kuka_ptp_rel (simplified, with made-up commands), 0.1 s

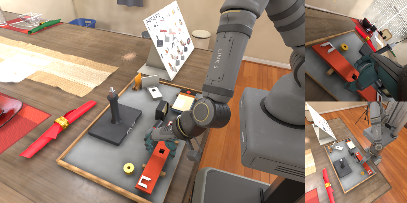R joints 4 40 47 129 -108 49 131, 395 206 44, 0 0 -100, 100 -9 0, 53, tips 13 6 104, 18 71 105, 4 72 105. Torso joints 524. Base. Camera 319 531 515, 23 -73 -64, -95 -31 2

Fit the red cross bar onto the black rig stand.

GRIP(43.5)
SET_thumb({thumb_x 0.0, thumb_y 1.1, thumb_z 0.0})
SET_index({index_x 0.0, index_y -1.5, index_z 0.0})
SET_middle({middle_x 0.0, middle_y -1.2, middle_z 0.0})
